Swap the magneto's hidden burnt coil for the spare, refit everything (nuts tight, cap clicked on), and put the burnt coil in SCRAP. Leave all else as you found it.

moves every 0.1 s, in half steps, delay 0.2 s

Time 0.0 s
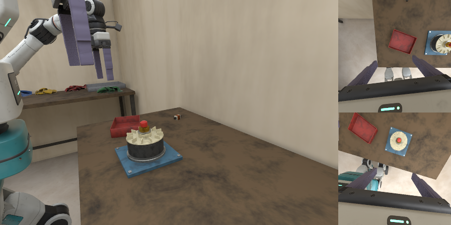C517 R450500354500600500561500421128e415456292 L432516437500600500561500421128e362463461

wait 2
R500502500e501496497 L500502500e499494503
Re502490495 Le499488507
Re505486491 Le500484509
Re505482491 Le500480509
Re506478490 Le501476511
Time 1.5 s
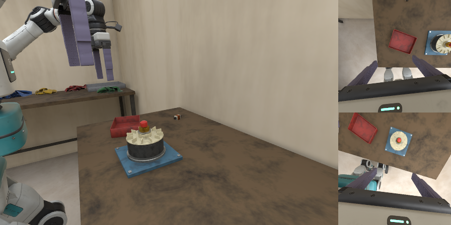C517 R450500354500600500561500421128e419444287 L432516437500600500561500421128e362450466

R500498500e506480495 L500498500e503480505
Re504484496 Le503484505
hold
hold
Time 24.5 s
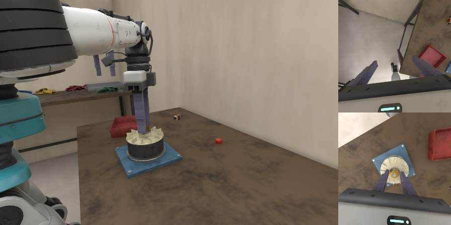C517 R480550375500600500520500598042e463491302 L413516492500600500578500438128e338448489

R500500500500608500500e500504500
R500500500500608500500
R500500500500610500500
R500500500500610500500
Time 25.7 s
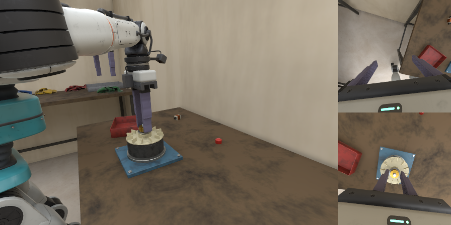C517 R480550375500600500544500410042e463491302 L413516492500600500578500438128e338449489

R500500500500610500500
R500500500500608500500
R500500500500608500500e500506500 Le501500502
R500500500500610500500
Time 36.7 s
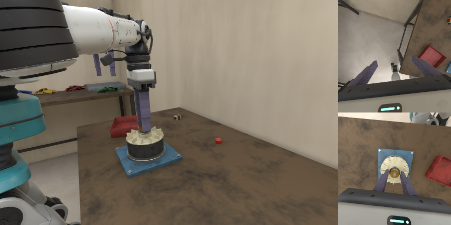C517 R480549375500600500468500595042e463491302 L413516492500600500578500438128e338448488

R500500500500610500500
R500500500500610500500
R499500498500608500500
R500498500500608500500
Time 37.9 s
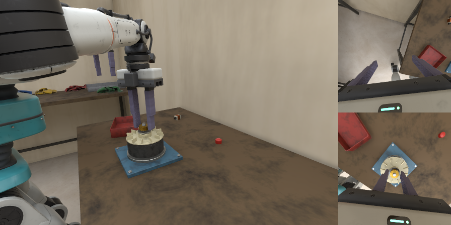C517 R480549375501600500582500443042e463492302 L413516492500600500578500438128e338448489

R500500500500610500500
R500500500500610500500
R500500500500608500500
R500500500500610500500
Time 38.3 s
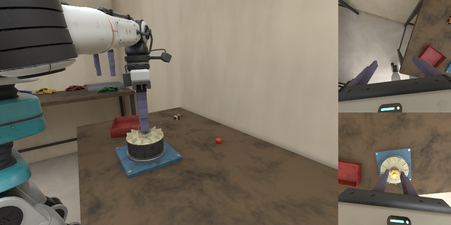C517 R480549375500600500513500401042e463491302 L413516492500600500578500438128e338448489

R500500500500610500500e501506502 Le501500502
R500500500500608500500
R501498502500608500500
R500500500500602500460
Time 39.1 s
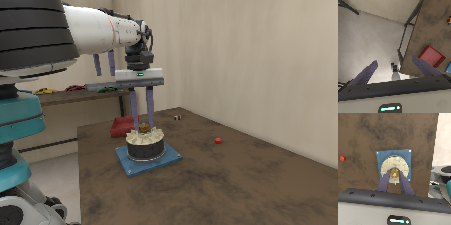C517 R480549375500600499404500473031e463491302 L413516492500600500578500438128e338448489

hold
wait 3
R500500500500454500500
R500500500500406500500
R500500500500390500500
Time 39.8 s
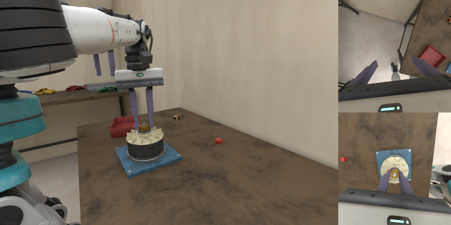C517 R480549375500600500404500473031e463491302 L413516492500600500578500438128e338448489

R500500500500390500500
R500500500500390500500e501504502
R500500500500392500500
R500500500500390500500
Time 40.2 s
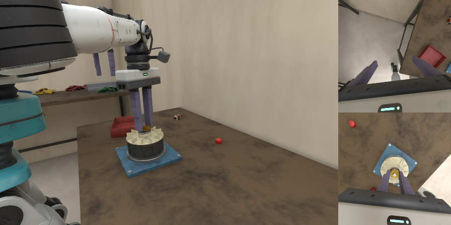C517 R480549375500600500449500414031e463491302 L413516492500600500578500438128e338448489

R500500500500390500500
R500500500500390500500
R500500500500390500500
R500500500500390500500e500506500 Le501500502
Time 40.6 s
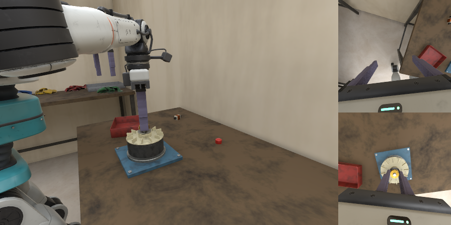C517 R480549375500600500529500404031e463491302 L413516492500600500578500438128e338449489

R500500500500390500500 Le499492498
R500500500500390500500
R500500500500390500500
R500500500500390500500
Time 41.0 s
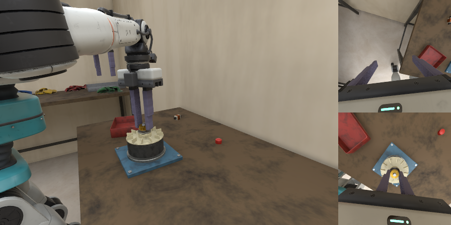C517 R480549375500600500590500457031e463491302 L413516493500600500578500438128e338448489

R500500500500390500500
R500500500500390500500e498504501
R500500500500390500500
R500500500500390500500
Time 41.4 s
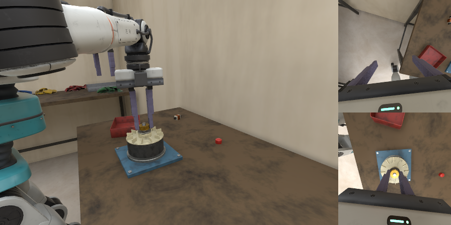C517 R480549375500600500593500538031e463491302 L413516492500600500578500438128e338448489

R500500500500390500500
R500500500500390500500
R500500500500390500500
R500500500500390500500
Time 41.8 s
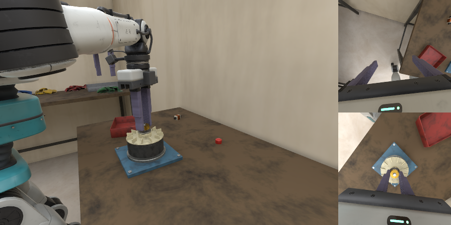C517 R480549375500600500534500594031e463491302 L413516492500600500578500438128e338448489

R500500500500390500500e501506502 Le501500502
R500500500500390500500
R500500500500398500511
R500500500500438500500
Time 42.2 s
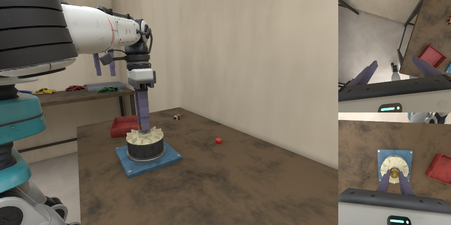C517 R480549375500600500463500593031e463491302 L413516492500600500578500438128e338448489

R500500500500486500500
R500500500500544500500
R500500500500588500500
R500500500500606500500
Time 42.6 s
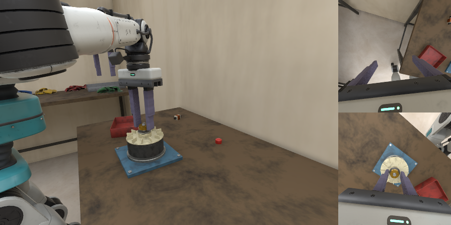C517 R480549375500600500418500557042e463491302 L413516492500600500578500438128e338448489

R500500500500610500500
R500500500500610500500
R500500500500610500500e501506502 Le500498500
R500500500500610500500
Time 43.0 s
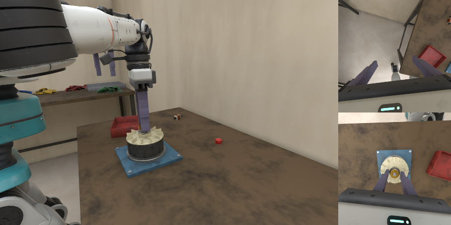C517 R480549375500600500479500598042e463491302 L413516492500600500578500438128e338448489

R500500500500608500500
R500502500498608501500
R501500502500610500500
R500500500500610500500
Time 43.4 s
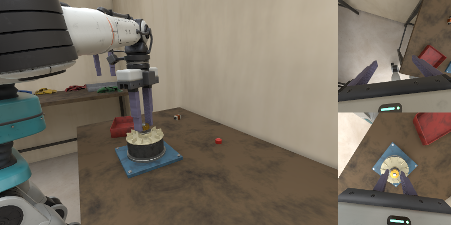C517 R480549375500600500558500582042e463491302 L413516492500600500578500438128e338448489

R500500500500608500500
R500500500500608500500
R500500500500610500500e499504503
R499500498500610500500
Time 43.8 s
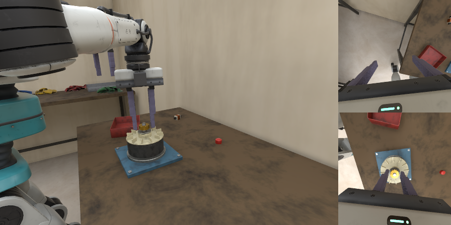C517 R480549375500600500599500513042e463491302 L413516492500600500578500438128e338448489

R500500500500608500500
R500500500500608500500
R500500500500610500500
R500500500501610502500
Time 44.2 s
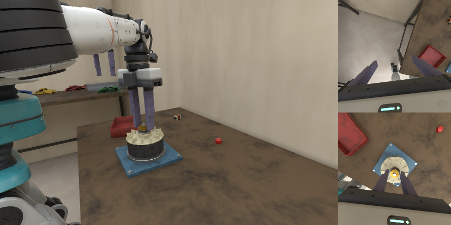C517 R480549375500600500576500436042e463491302 L413516492500600500578500438128e338448489

R500500500501610502500e500506500 Le501500502
R500500500500610500500
R501498502500608500500
R500500500500608500500
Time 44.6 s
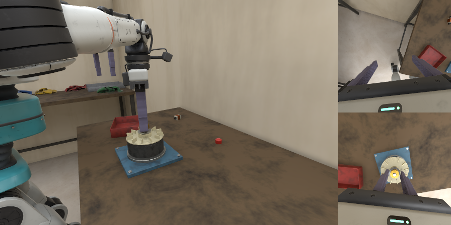C517 R480549375500600500504500400042e463491302 L413516492500600500578500438128e338448489

R500500500500602500460
R500500500500564500460
R500500500500524500460
hold
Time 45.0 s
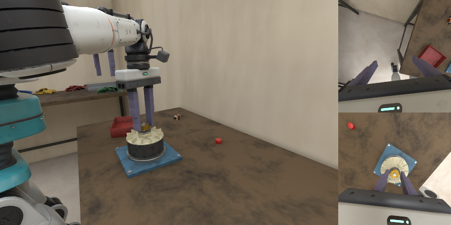C517 R480549375500600500430500428042e463491302 L413516492500600500578500438128e338448489

R500500500500500500470
hold
hold
hold
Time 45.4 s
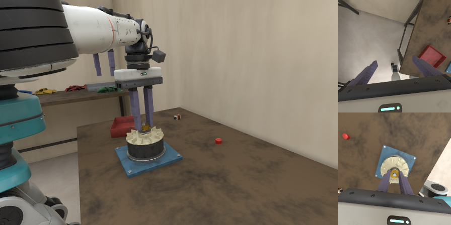C517 R480549375500600500423500436030e463491302 L413516492500600500578500438128e338448489

hold
R500500500500458500500
R500500500500416500500
R500500500500400500500
R500500500500400500500
R500500500500400500500e500506500 Le500498500
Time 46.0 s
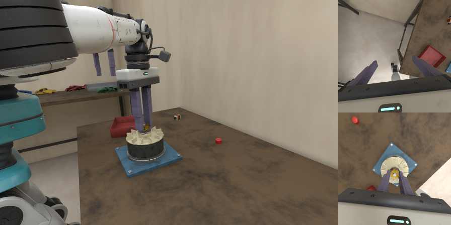C517 R480549375500600500455500411030e463491302 L413516492500600500578500438128e338448489

R500500500500400500500
R500500500500398500500 L500500500
R500500500500398500500
R500500500500400500500
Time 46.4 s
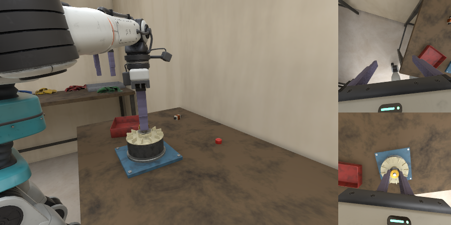C517 R480549375500600500529500404030e463491302 L413516492500600500578500438128e338448489

R500500500500400500500
R500500500500400500500
R500500500500400500500
R500500500500400500500e500504500
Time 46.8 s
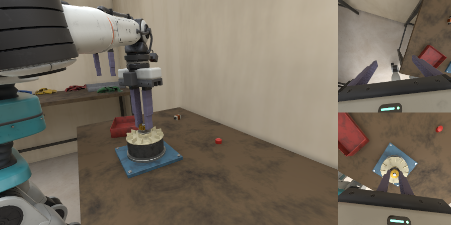C517 R480549375500600500587500451030e463491302 L413516492500600500578500438128e338448489

R500500500500400500500
R500500500500398500500
R500500500500398500500
R500500500500400500500
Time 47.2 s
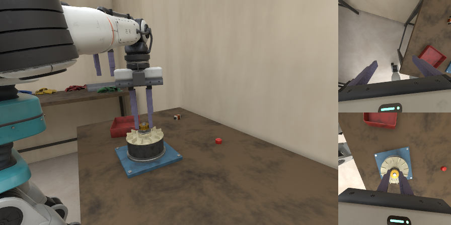C517 R480548375500600500597500524030e463491302 L413516493500600500578500438128e338449489

R500500500500400500500
R500500500500400500500
R500500500500400500500e501506502 Le501500502
R500500500500400500500
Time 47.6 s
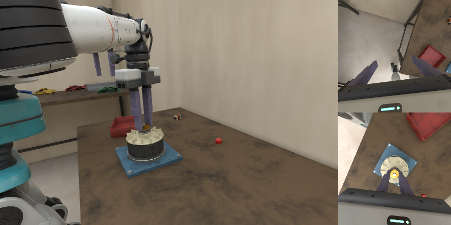C517 R480548375500600500553500585030e463491302 L413516492500600500578500438128e338449489

R500500500500406500500
R500498500500442500500
R500494500500480500500
hold
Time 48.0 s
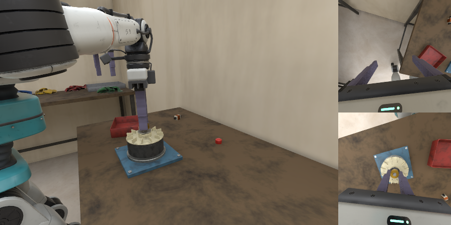C517 R480548375500600500486500599030e463491302 L413516492500600500578500438128e338449489

hold
hold
R500480500
R504460498
R521460492500508500500
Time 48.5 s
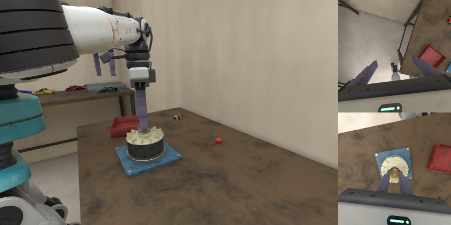C517 R480548375500600500482500598030e463491302 L413516492500600500578500438128e338449489

R543474483500518500500
R567502473500532500500
R588528465500546500500
R597540461499558498500
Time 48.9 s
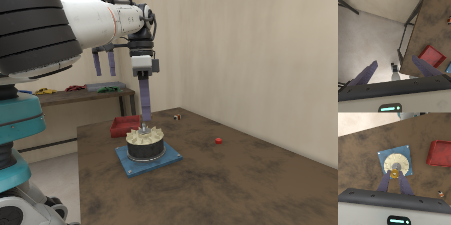C517 R485540373500600500489500599030e464491303 L413516493500600500578500438128e338449489

R596542459499564498500
R597542461499568498500
R597540461499568498500
R597542461498566496500
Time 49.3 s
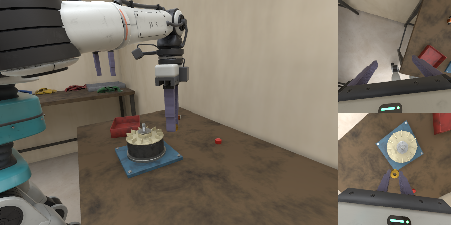C517 R502547366499600500524500597030e464491303 L413516492500600500578500438128e338449489

R597542461498562496500
R591542464499554498500
R582546468499544498500
R558554478498526496500e520500532
